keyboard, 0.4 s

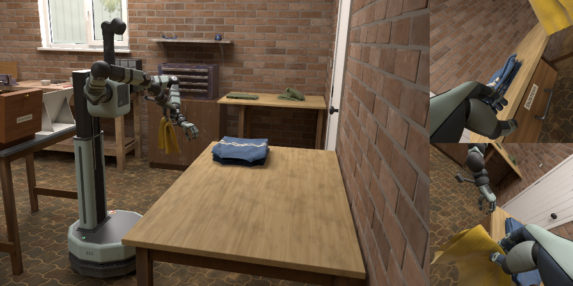R -238 435 2066, 1 100 0, 73 -1 68, 0, tips 15 35 103, 18 48 106, 3 46 104, -11 44 102. L -128 589 2286, 32 90 -31, -64 44 63, 27, tips 13 -20 105, 18 -59 105, 3 -60 105, -11 -60 102. Base. Camera 1438, 1 26 97, 100 -2 0

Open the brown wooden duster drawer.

R> a3 r2 s29 q12 middle 0 -1 1 ring -1 -1 0 L> a9 f29 s35 k5 q12 l6 middle 0 1 0 ring 0 1 0
